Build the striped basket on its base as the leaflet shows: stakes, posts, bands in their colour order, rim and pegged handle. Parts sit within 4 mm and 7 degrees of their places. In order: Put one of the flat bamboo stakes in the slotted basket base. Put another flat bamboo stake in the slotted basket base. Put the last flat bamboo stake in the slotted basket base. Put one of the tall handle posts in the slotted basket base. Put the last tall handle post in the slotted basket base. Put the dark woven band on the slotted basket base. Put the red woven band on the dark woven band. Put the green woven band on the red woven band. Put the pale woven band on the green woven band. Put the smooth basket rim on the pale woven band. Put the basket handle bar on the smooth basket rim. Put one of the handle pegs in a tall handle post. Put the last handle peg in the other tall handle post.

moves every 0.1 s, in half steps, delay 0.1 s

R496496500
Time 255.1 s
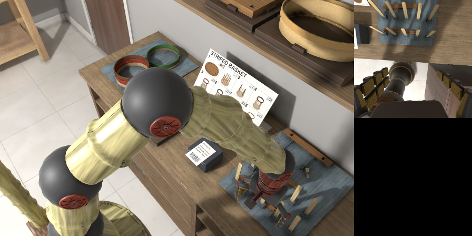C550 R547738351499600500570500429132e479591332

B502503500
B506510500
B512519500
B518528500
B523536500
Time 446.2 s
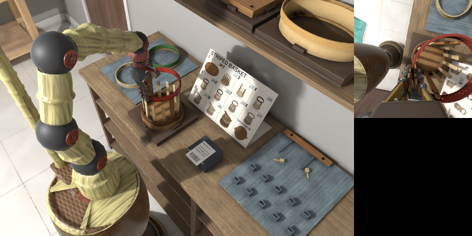C550 R449749486500600500559500581005e411624407

R500546498
R500532496
R500526496
R500528496
R500540496
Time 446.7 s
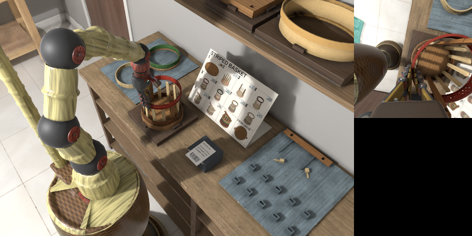C550 R450759486500600500559500581005e413625412

R500554498
R500564498
R500562498
R500556496
R500544496
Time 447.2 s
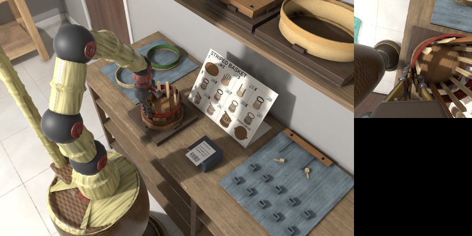C550 R450775486500600500559500581005e418629421

R500530496
R500516496
hold
hold
R500498498
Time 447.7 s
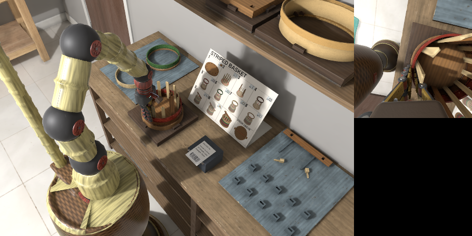C550 R450782486501600500559500581005e420632426

hold
R500498498500500500516
hold
hold
hold
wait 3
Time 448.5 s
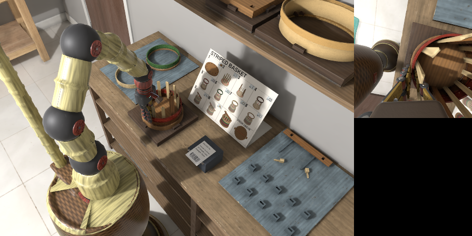C550 R450782486500600500559500581014e420632426

hold
R500494498
R500482498
R500462498
R500436496
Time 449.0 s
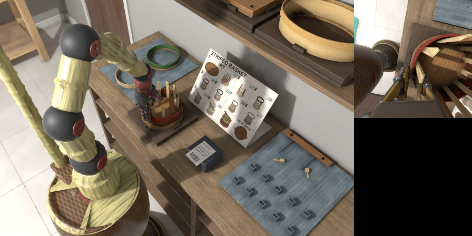C550 R450781486501600500559500581022e420631426

R500418496
R500410498
R498412502500500502508
R487426525500498502500
R472446551498494500500
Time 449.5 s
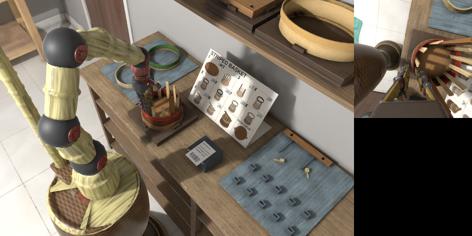C550 R449758487500600501559499581022e413625412

R458474584498492500500
R451496606500490502500
R457510618500490502500
R471516619500490502500
R489524621502490502500
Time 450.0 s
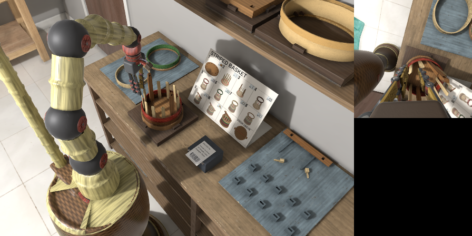C550 R439754510500600499553501585030e415628427

R505530620504488500500
R519536617504488500500
R529538615504490500500
R533540615504490500500
R533540617504490500500
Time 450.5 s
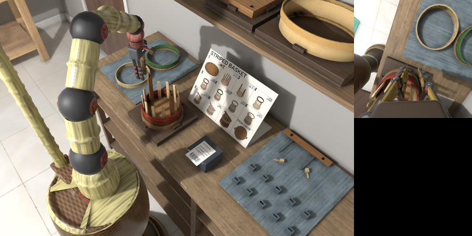C550 R441763543500600498544501590030e420641456

R531540615504490500500
R531540615504490500500
R533540615504490500500
R533542613504492500500
R527548603504492500500
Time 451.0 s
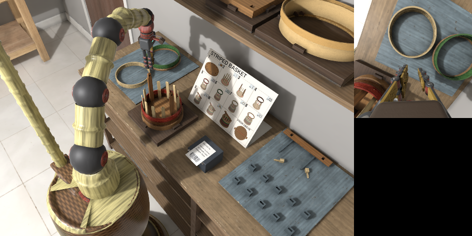C550 R449774575500600499535501594030e426663482

R520554587504494500500
R513546557
R505532530
R502514510
hold
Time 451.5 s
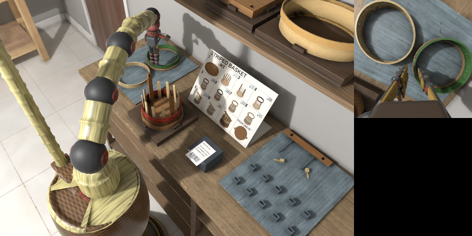C550 R453788596500600499531501595030e430689498

hold
hold
R502506496
R506516494
R504524494
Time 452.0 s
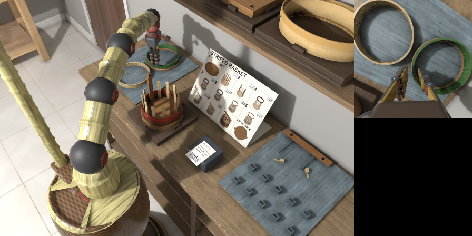C550 R454788596500600500531500595030e430689498

R502526496
R500524496
R500520496500500500470
R500510496
hold
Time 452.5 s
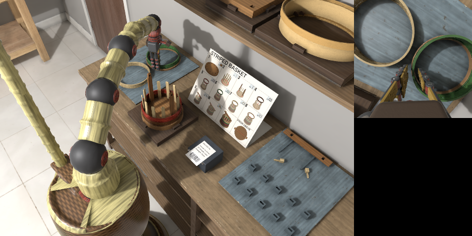C550 R454796596500600500531500595030e431693499

hold
hold
hold
hold
hold
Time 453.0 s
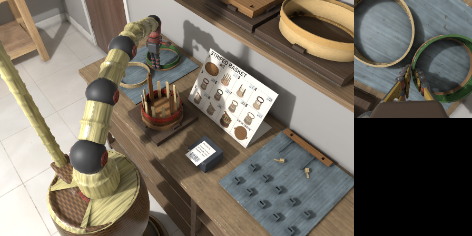C550 R454797596500600500531500595007e431693499

hold
hold
R500494496
R500482496
R500466496
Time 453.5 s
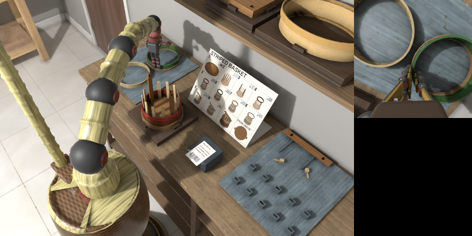C550 R454797596500600500531500595005e431693499

R498438494
R495416486
R482400467500502500500
R467402441500506500500
R457410424500508500500
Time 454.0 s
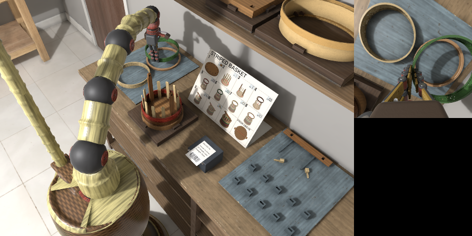C550 R453780593500600500532500595005e429680494

R452418414498508500500
R450424410496508500500
R450426410496508500500
R450426410498508502500
R450426410498508502500
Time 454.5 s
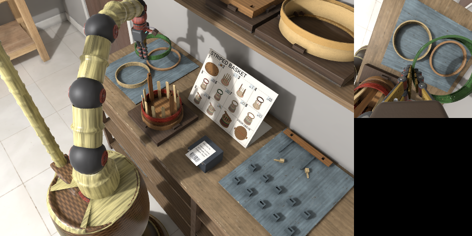C550 R440759571501600501539499592005e421652473

R450426408496508500500
R454428406496510500500
R465436397498510502500
R483446389498510502500
R509462383498510500500
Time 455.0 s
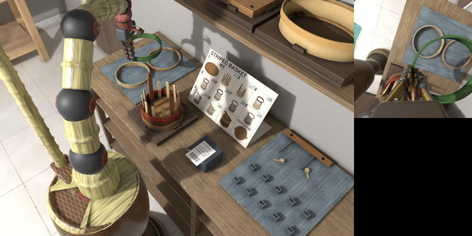C550 R428740546500600501547499588005e414634447

R529478383496510500500
R543492382496510500500
R549498384498510500500
R551498384498510500500
R551498386498510500500
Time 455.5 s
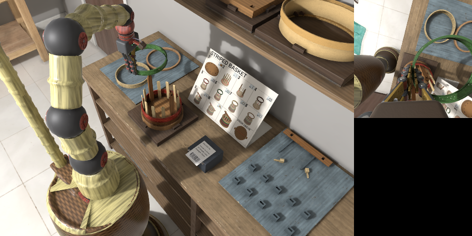C550 R436736515500600501555499584005e412625421

R549498392
R544500402496502498500
R533498428
R522498455
R511498479
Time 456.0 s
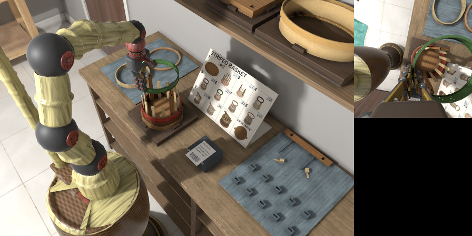C550 R447736489499600501559500581005e408622402

R504498492
hold
hold
hold
hold
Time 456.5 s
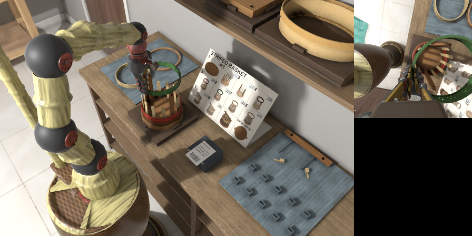C550 R449736486500600499559500581005e408622401

R500504498
R500514500
R500520500
R500524498
R500538496
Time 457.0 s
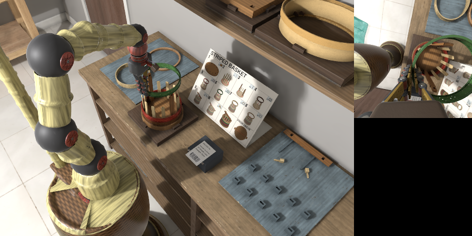C550 R449739487500600499559501581005e409623403

R500550496
R502558498
R500558498
R500544496
R500530496
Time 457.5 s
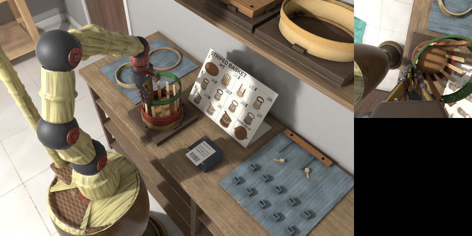C550 R449755487500600499559501581005e413625411

R500524496
R500530496
R500544498
R500556498
R500554498
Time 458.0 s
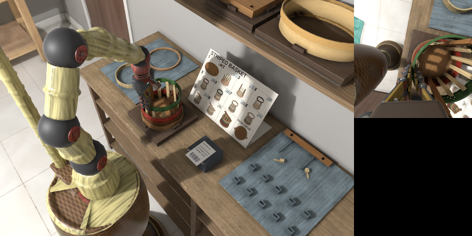C550 R449764487500600499559501581005e415627415

R500546496
R500530496
R500516496
R500504498
hold
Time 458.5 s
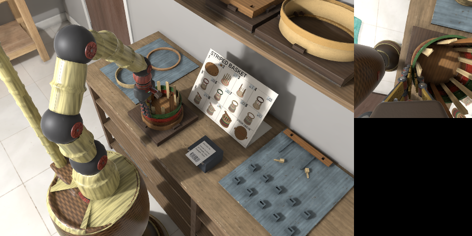C550 R449775487500600500559500581005e418630422

hold
R500498496500500500516
hold
hold
hold
hold
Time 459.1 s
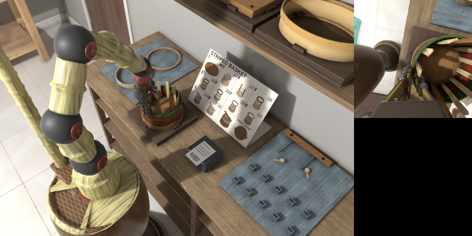C550 R449775487500600500559500581011e418630422

hold
R500488498
R500474498
R500452498
R500428496
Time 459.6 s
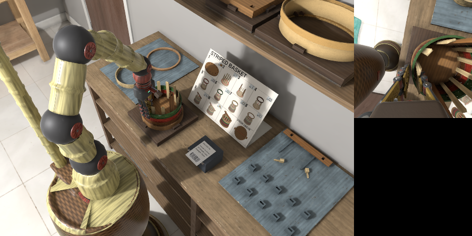C550 R449772487500600500559500581022e416628419

R496418500500500500508
R492418510
R478438537
R459470574
R444498601
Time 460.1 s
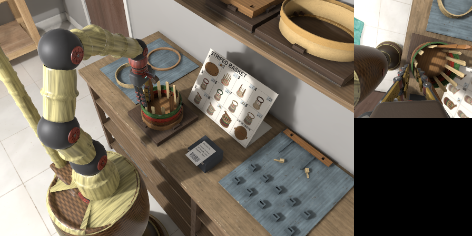C550 R447754490501600500559499581022e412625412

R439512607
R437520605
R438528601
R440540599
R444550597
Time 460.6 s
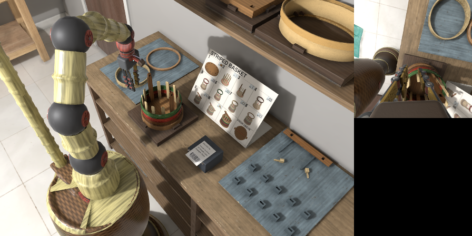C550 R431758518501600498559501581030e413630434

R446558595
R446562593
R446564591504500502500
R446564591
R450566584
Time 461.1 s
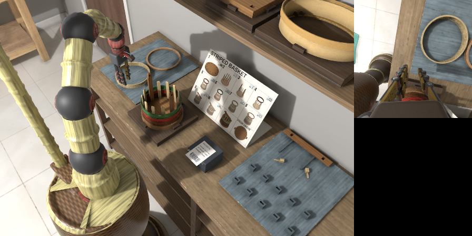C550 R416774545501600498559501581030e410644460

R455568574
R466560556
R479544533
R491524514
R498508502
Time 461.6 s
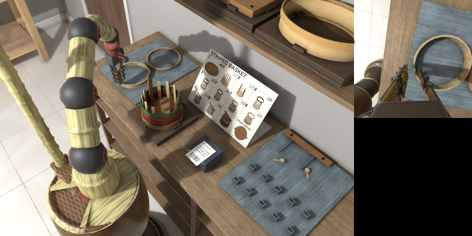C550 R405790563500600499559501581030e406659478

hold
hold
hold
R500506502
R500516502
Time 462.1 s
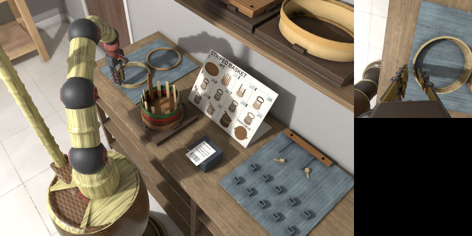C550 R405792563500600500559500581030e406660478

R500524500
R500526498
R500524498
R500520496500500500470
R500510496
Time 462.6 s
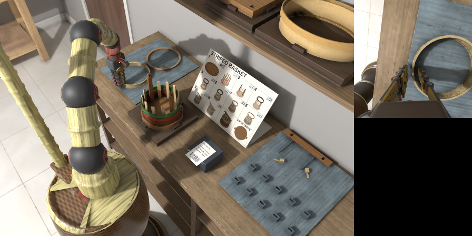C550 R405798564500600500559500581030e406664481

hold
hold
hold
hold
hold
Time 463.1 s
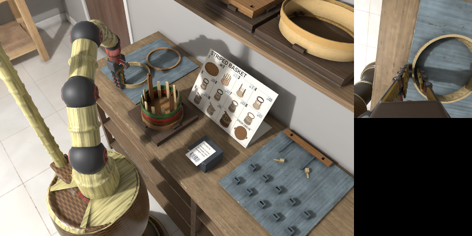C550 R405800564500600500559500581021e406665482

hold
hold
hold
R500494498
R500482498
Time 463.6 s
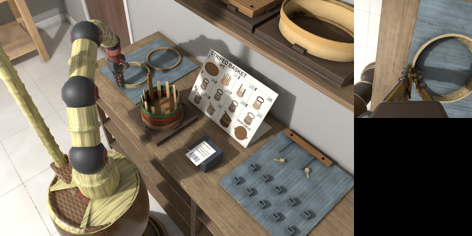C550 R405800564500600500559500581005e406665482

R500464496
R502434494
R504408490
R511388475
R518380457
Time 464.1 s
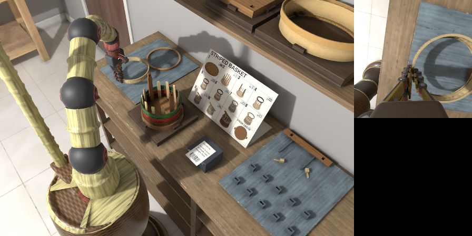C550 R405788563500600500559500581005e406658476

R524380445
R527384439
R529388435
R531388433
R535394426
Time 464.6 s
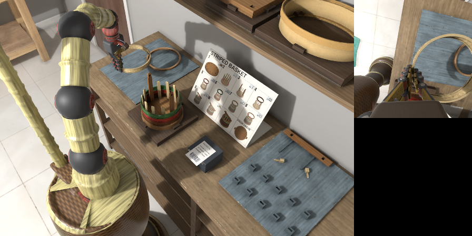C550 R412757549500600501559499581005e408639455

R540406418
R550430406
R559452395
R565474389
R569490387
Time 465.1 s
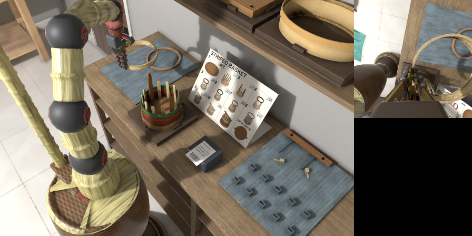C550 R424736526499600501559500581005e411627430

R569498385
R567500387
R565498393
R560498401
R545498426
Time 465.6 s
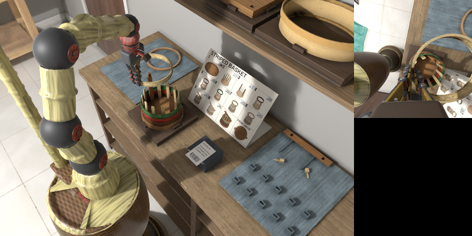C550 R442736497499600501559500581005e410623407

R528500453
R513500477
R504498492
hold
hold
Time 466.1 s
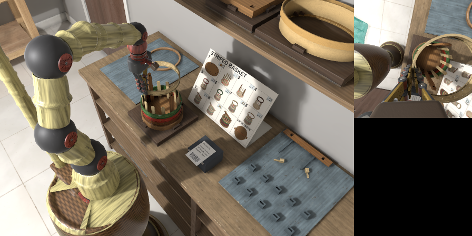C550 R449736486500600500559500581005e408623401

hold
hold
R504502498
R506510498
R504516498
